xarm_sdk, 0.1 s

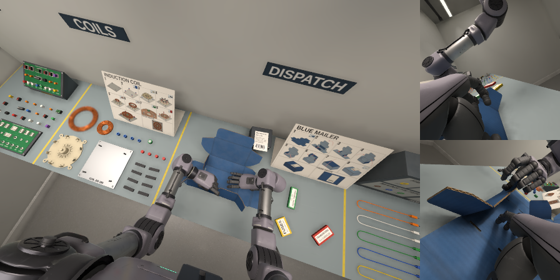R 345 -141 857, -2 -1 -100, -14 99 -1, 96, tips 15 -38 106, 29 132 105, 5 132 105, -19 133 102, -45 124 83. L 271 15 915, -24 -51 -83, 5 85 -53, 29, tips 17 -16 108, 24 -77 110, 5 -44 74, -11 -40 66, -27 -38 60. Base. Camera 214 15 1788, 35 10 -93, 28 -96 0
right.set_servo_cartesian([345.2, -140.8, 857.2, -179.5, -1.3, -172.2])
right.set_gripper_position(850)
right.move_thumb(14.9, -37.9, 106.5)
right.move_index(29.0, 132.0, 104.7)
right.move_middle(5.0, 132.4, 105.1)
right.move_ring(-18.9, 132.8, 101.8)
right.move_little(-44.7, 123.8, 83.5)
left.set_servo_cartesian([270.9, 15.5, 914.9, -147.3, -10.3, 170.0])
left.set_gripper_position(259)
left.move_thumb(17.3, -16.1, 108.3)
left.move_index(23.7, -77.1, 109.7)
left.move_middle(5.0, -43.6, 74.0)
left.move_ring(-11.3, -40.1, 66.2)
left.move_little(-27.0, -37.5, 59.8)
base.move(0.0, 0.0, 0.0)

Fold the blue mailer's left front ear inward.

right.set_servo_cartesian([338.2, -142.3, 843.8, -174.7, -2.8, -172.3])
right.move_thumb(14.9, -39.1, 105.7)
right.move_index(28.9, 131.9, 104.8)
right.move_middle(5.0, 120.7, 114.2)
right.move_ring(-18.8, 132.8, 101.7)
right.move_little(-44.7, 125.2, 81.3)
left.set_servo_cartesian([270.3, 17.3, 913.9, -147.3, -10.4, 170.0])
left.set_gripper_position(269)
left.move_thumb(17.1, -15.4, 108.4)
left.move_index(23.7, -76.2, 109.6)
left.move_middle(5.0, -43.6, 74.3)
left.move_ring(-11.3, -39.7, 66.2)
left.move_little(-27.0, -37.6, 60.2)
